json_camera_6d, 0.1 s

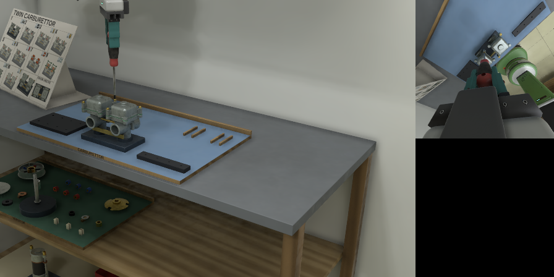R -267 -273 1645, -2 92 40, 34 38 -86, 31. Base. Camera 705, 2 -92 -39
{"arm": {"position": [-0.267, -0.273, 1.645], "rotation": [0.940, -0.114, 0.322, 0.341, 0.379, -0.860], "gripper": 0.031}, "base": [0.000, 0.000, 0.000]}

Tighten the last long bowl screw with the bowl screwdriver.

{"arm": {"position": [-0.268, -0.270, 1.645], "rotation": [0.984, 0.090, -0.152, -0.175, 0.385, -0.906], "gripper": 0.022}, "base": [0.000, 0.000, 0.000]}
